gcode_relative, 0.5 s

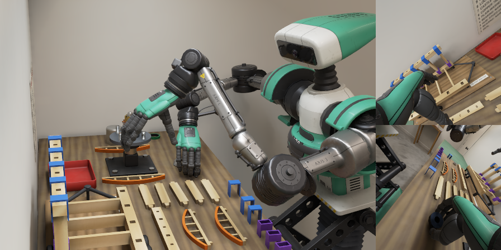R 384 -209 875, 0 2 -100, 18 98 2, 38, tips 16 21 124, 22 75 126, 3 73 126, -12 66 121, -28 69 110. L 583 110 1094, 0 0 -100, -100 0 0, 96, tips 15 12 123, 21 -106 124, 4 -106 125, -13 -107 122, -28 -104 102. Base. Camera 819 1328 1541, -25 -92 -31, -97 25 2

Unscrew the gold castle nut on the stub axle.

T1 G91 G1 X-0.8 Y0.3 Z38.2 A0.0 B0.0 C0.0 S53.0
T1 M100 (thumb) 0.0 -7.0 -0.1
T1 M100 (index) -0.9 5.1 0.0
T1 M100 (middle) -0.1 8.5 0.1
T1 M100 (ring) 0.0 11.9 0.0
T1 M100 (little) 0.0 13.4 0.0
